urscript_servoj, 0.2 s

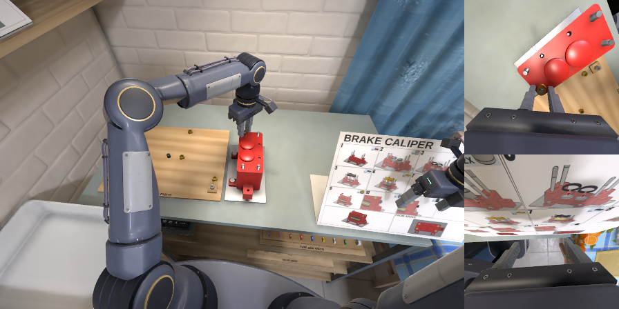R joints -32 18 -69 97 1 65 -42, 383 -420 967, 0 1 -100, 12 -99 -1, 92. L joints -4 49 31 64 -41 85 -89, 564 78 965, 0 1 -100, -81 59 1, 25. Torso joints 453. Base. Head 12 50. Camera 48 15 1462, 62 13 -77, 20 -98 0
servoj([-0.5569, 0.3169, -1.2117, 1.6944, 0.0182, 1.1287, -0.7383]) # right
rq_move(42) # right
servoj([-0.0739, 0.8470, 0.5354, 1.1257, -0.7116, 1.4776, -1.5600]) # left
rq_move(197) # left
set_torso([0.453])
set_base([0.000, 0.000, 0.0000])
set_head([0.2032, 0.8781])

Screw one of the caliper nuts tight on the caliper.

servoj([-0.5583, 0.3159, -1.2124, 1.6932, 0.0173, 1.1308, -0.7376]) # right
servoj([-0.1200, 0.8298, 0.4390, 1.1180, -0.6383, 1.4591, -1.0645]) # left
set_base([0.000, 0.000, 0.0001])
